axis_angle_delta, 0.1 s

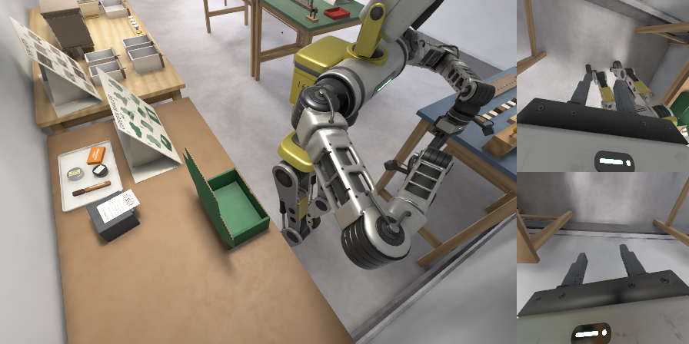R 336 -99 175, 12 0 -99, 0 100 0, 59. L 308 204 191, 1 -24 -97, -28 -93 23, 41. Base. Camera 266 -651 806, -41 47 -79, 73 69 3

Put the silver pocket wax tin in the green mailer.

right position: 0.0 0.0 0.0
left position: 0.0 0.0 0.0
base: -1.4 0.0 -0.4
